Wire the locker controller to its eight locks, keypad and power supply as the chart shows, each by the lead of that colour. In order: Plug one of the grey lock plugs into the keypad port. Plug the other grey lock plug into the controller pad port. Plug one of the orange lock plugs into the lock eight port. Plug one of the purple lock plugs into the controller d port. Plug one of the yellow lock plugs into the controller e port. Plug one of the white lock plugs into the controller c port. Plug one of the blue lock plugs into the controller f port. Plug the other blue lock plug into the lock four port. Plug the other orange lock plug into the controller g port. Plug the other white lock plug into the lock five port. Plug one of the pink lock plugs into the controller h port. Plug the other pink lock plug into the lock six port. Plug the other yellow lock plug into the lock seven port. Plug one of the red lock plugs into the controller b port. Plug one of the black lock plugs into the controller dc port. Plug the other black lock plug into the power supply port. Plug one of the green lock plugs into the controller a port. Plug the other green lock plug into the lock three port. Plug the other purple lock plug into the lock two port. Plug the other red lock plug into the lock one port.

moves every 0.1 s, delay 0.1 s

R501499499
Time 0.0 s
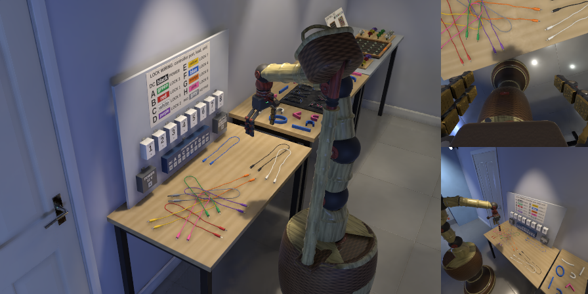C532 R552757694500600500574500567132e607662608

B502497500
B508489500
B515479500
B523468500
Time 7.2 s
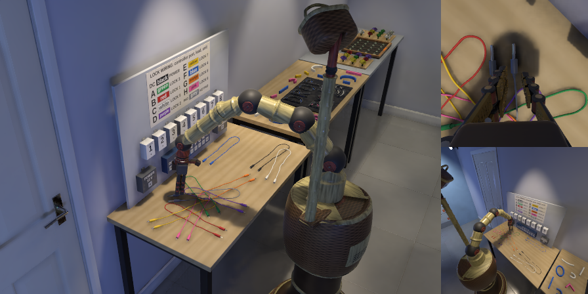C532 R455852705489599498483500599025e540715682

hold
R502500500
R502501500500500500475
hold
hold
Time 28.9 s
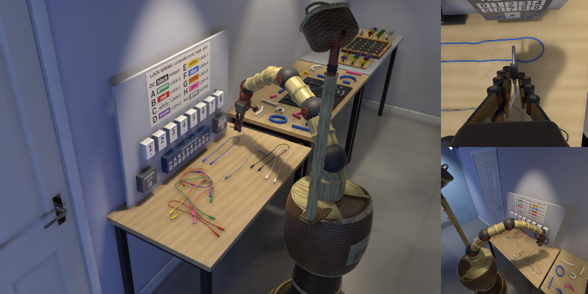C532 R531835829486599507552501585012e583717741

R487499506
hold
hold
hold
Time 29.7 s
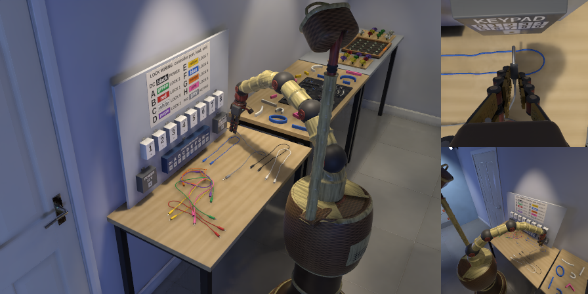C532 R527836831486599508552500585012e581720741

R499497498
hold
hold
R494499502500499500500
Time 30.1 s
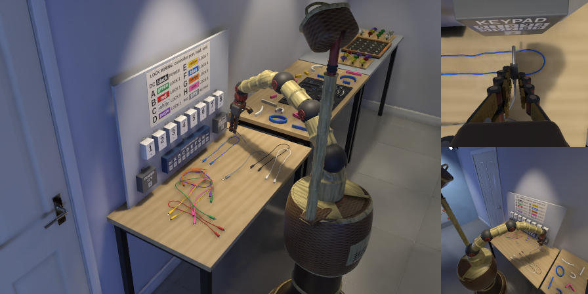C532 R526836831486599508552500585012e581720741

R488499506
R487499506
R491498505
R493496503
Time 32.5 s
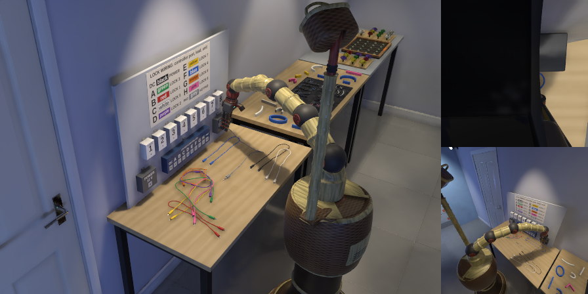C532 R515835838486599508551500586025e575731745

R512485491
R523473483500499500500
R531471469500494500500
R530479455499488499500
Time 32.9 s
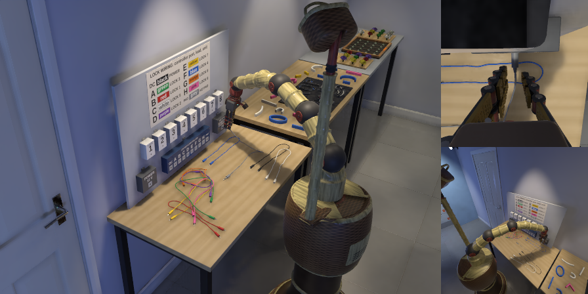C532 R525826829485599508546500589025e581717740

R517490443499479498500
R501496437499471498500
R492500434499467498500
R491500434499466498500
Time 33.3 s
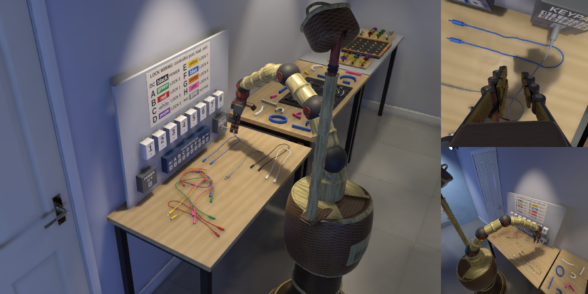C532 R526825806485599503513499599025e584702727

R492498434499466498500
R492498434499466498500
R492498434499466498500
R491499434499466498500
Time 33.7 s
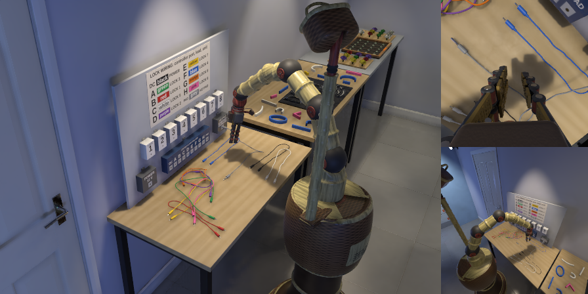C532 R523825779488599497465499594025e583693714

R491499435499466498500
R492499437499467499500
R494499444499471499500
R495499455500477499500
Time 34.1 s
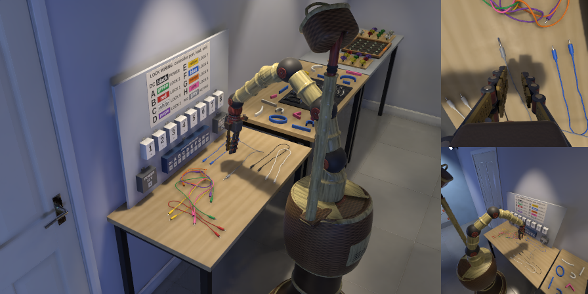C532 R519825753493599493427500569025e581687702

R497499475499486500500
R499498492
R501499500499499500500
hold
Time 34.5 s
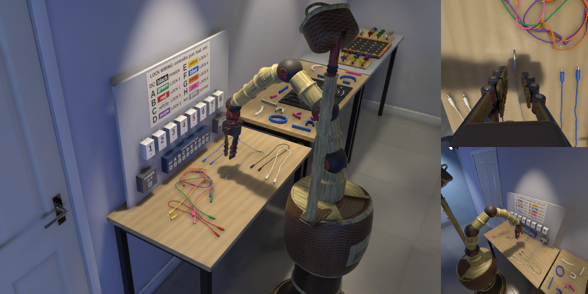C532 R518825747494599492419500559025e581686699

hold
hold
hold
R502498500
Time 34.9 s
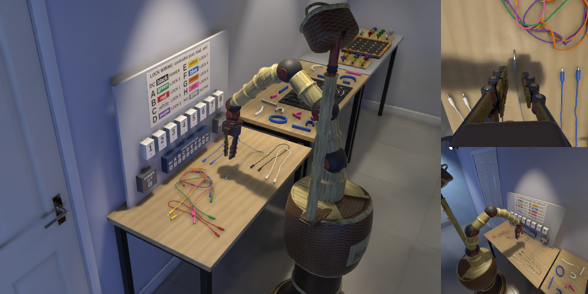C532 R518825747494599492419500559025e580686699

R503498501
hold
hold
hold
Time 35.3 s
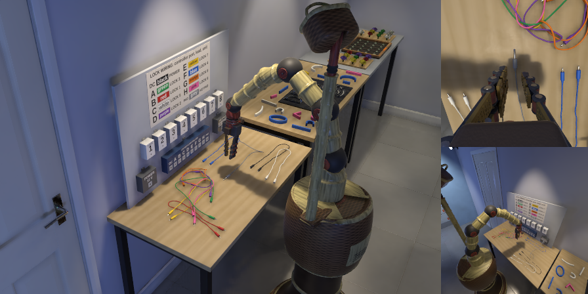C532 R519825747494599492419500559025e581686699

R503515502500499500500
R505533505
R507547507500498500500
R506548508500498501500
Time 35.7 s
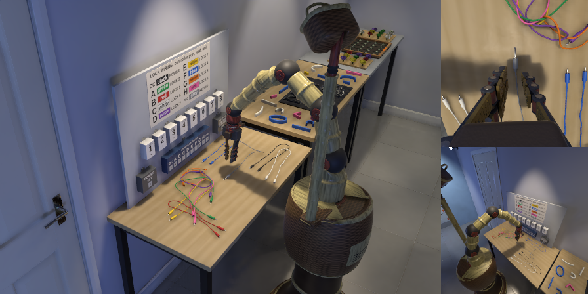C532 R520839750495599491418501557025e577692704

R506547505
R504542503501499501500
R503529501
R502517499
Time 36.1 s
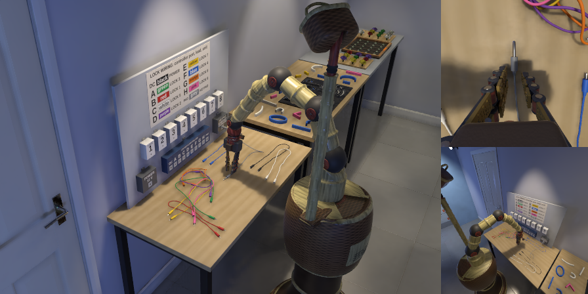C532 R521855751495599491417501556025e571703711

R501508500
R501505500
R501502500
hold
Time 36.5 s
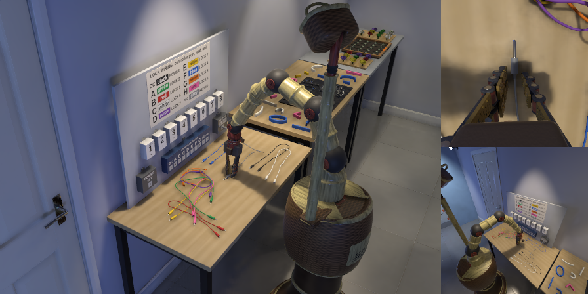C532 R521857751494599492417500556025e570704712

hold
R501501500499500500475
hold
R502501500500500501500
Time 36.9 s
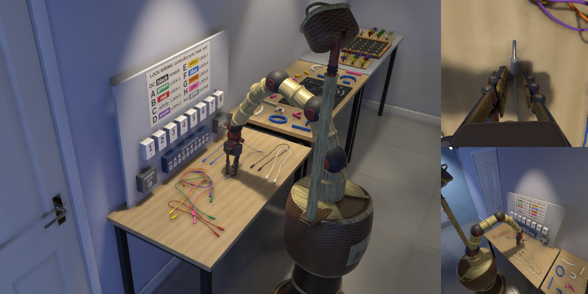C532 R521857751495599491417501556026e570705712

hold
hold
hold
hold
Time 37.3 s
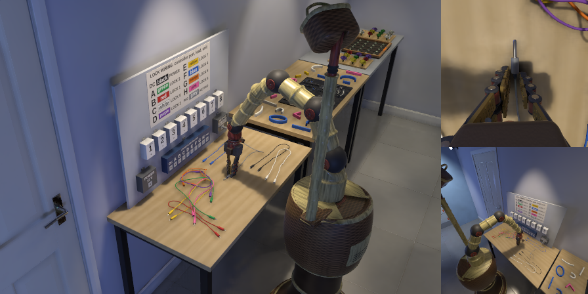C532 R521857751494599491417500556013e570705712

hold
hold
hold
hold
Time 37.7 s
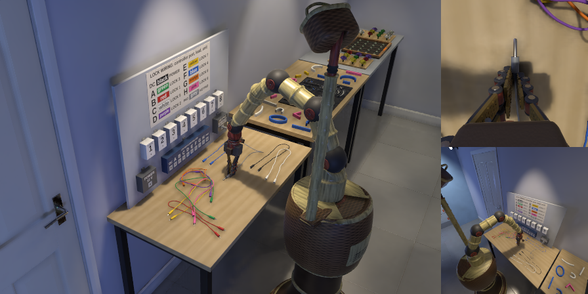C532 R521858751494599491417500556009e571705712

hold
R501500499500500500516
hold
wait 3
R502500499
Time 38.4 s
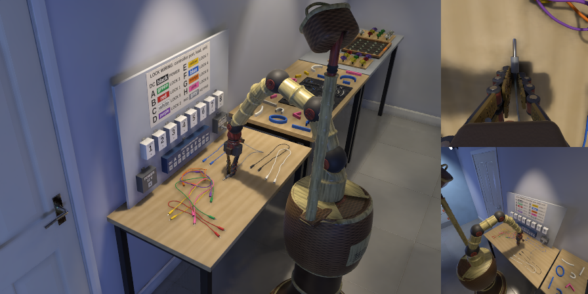C532 R521857751494599492417500556020e570705712

hold
hold
hold
hold
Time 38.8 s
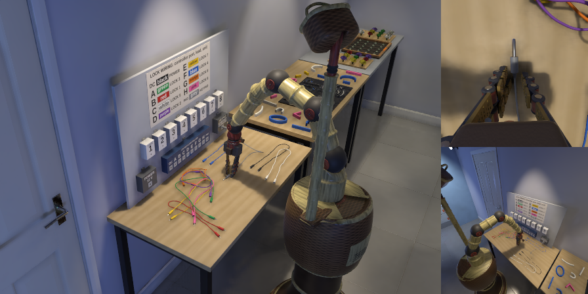C532 R521857751494599492417500556024e570705712

R499500494
R497500491500500500475
R497500492
hold
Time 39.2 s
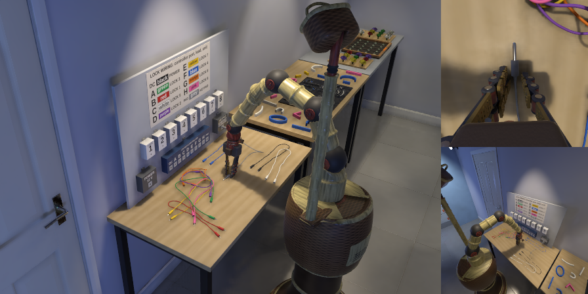C532 R520857749495600492417500556025e569704711

hold
hold
hold
hold
hold
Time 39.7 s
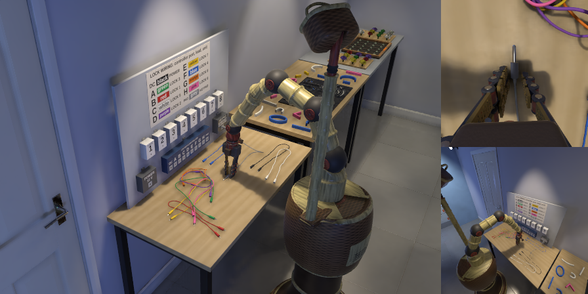C532 R519857749495600492417500556025e569704711

hold
hold
R501500499
hold
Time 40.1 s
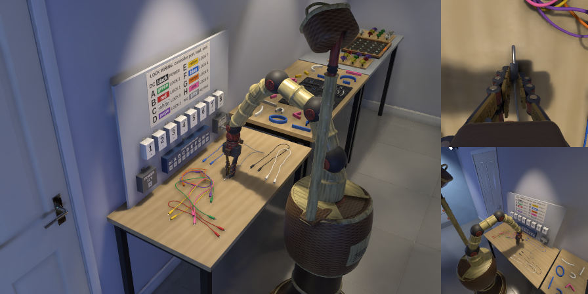C532 R520857749495600492417500556013e569704711

hold
hold
hold
hold
R503482503499503501500
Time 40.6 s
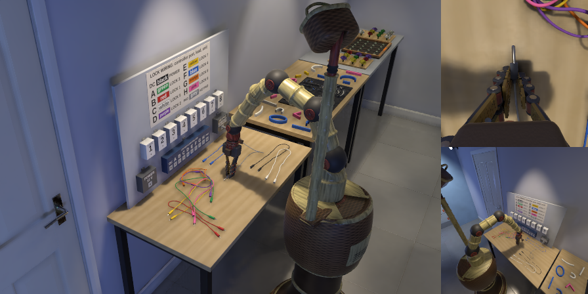C532 R520857749495600492417500556012e569704711

R505463507499507501500
R504445510500511501500
R503442509499515500500
R499450516499522500500
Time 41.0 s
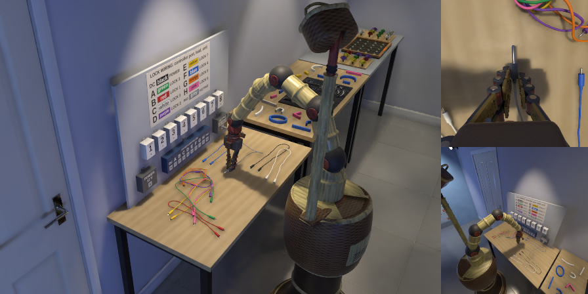C532 R521842751492599492425499566012e577693706

R496464525499530500500
R494480532499534500500
R494490535499535501500
R495495534499535502500
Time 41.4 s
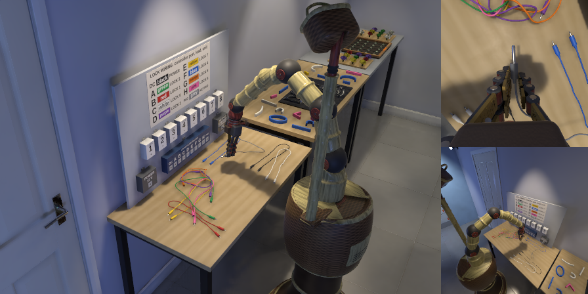C532 R518829762489599495459500591012e580691708

R495495534500536502500
R495495533501536501500
R494495534501535501500
R493497535501535502500
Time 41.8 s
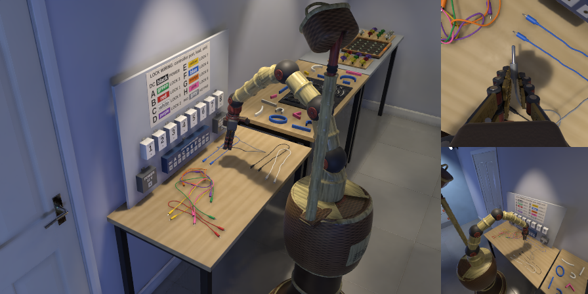C532 R516828777486599501510500599012e579694713

R490502535501533502500
R484513532501525501500
R478522527501515500500
R477520519501507500500
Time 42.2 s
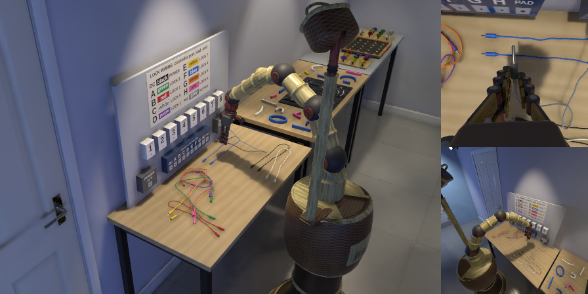C532 R510832791487599507549501587012e573704721

R481509512
R490500505
hold
hold
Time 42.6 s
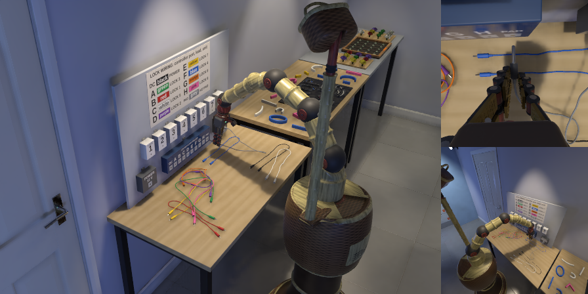C532 R503836795487599508553500585012e570708723

hold
hold
hold
R501499500
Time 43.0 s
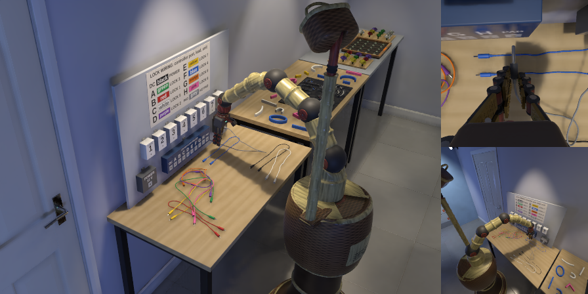C532 R503836795487599508552500585012e570709723

R501499500
hold
hold
R498498503500499501500
R494498505
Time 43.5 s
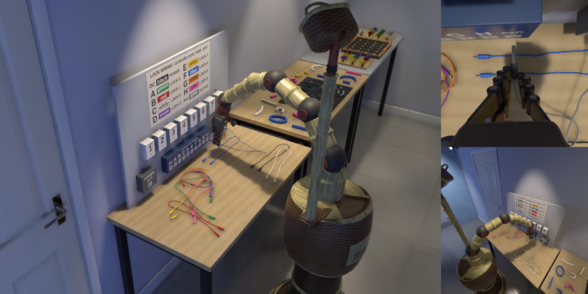C532 R502836796486599508552500585012e569709723

R493498506
R494497505
R494496504
R494496503
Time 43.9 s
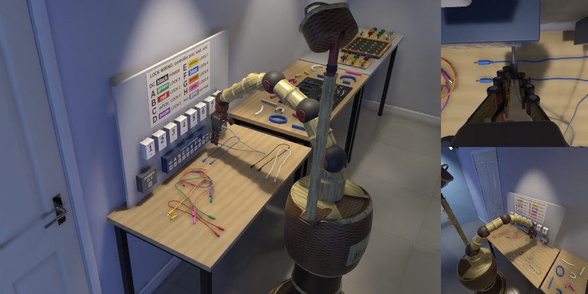C532 R499836798486599508551500586012e568712725

R493495505501500500500
R492496506
R490495507
R488495508
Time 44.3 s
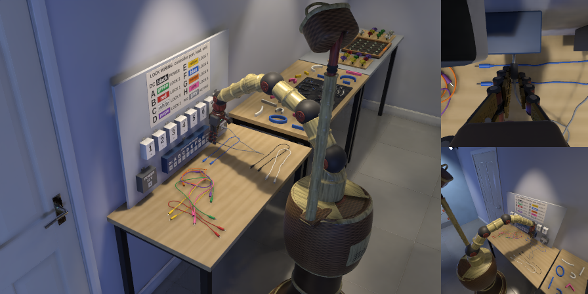C532 R496835800488599507551500586013e566715726

R489495508
R487495509
hold
hold
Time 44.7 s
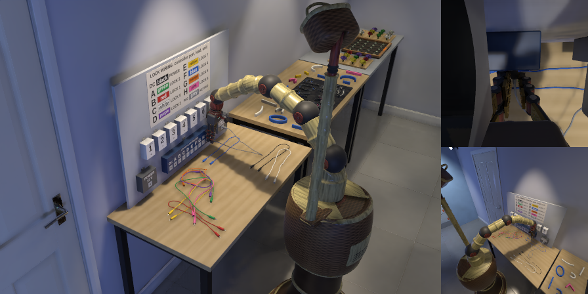C532 R493835802488599507551500586012e564717727

R497496503
R499497502
R499497501
R499497501
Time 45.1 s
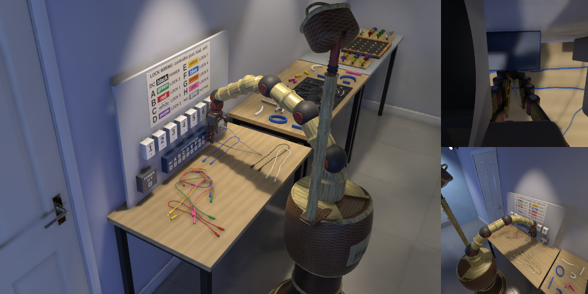C532 R494835802487599508551500586012e564717727

hold
hold
R499497501501500502512
hold
hold
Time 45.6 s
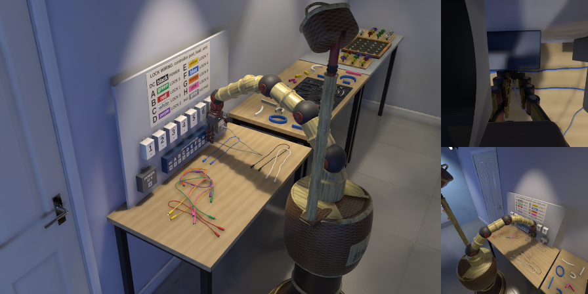C532 R494835802487599508551500586012e564716727

hold
hold
hold
R508491496
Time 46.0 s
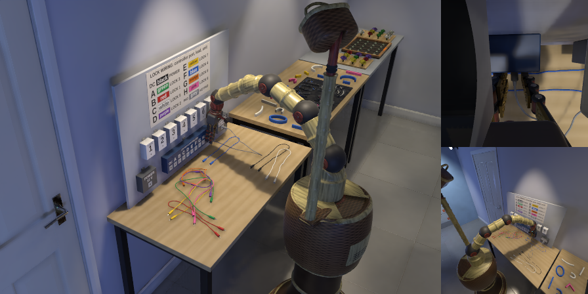C532 R493835802486599509551500586025e565716726

R517479491
R526471480500500500500
R532474467499500499500
R526481456498500497500
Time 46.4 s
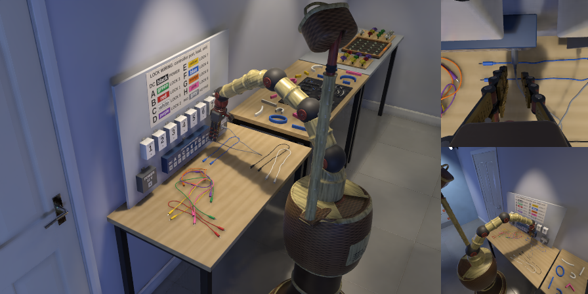C532 R502826794486599509551500586025e572703719

R510485448497500495500
R496488443496501494500
R490490440496501494500
R489490440496500494540
